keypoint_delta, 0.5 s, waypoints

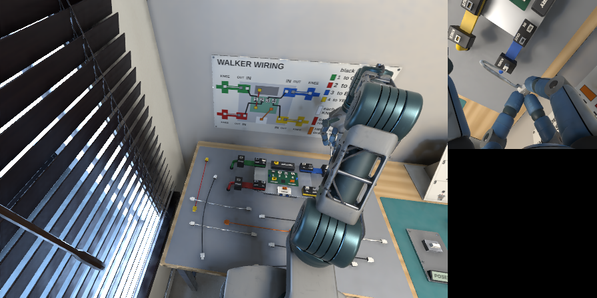R 422 593 562, 0 100 1, 35 -1 94, 116, tips 0 -119 142, 18 0 162, 0 16 157, -9 0 158. Base. Camera 804, 0 75 66, 100 0 0

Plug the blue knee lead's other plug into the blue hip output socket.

R456512475528500496471501502t500500500i490500496m500501499r511500494 B500500500
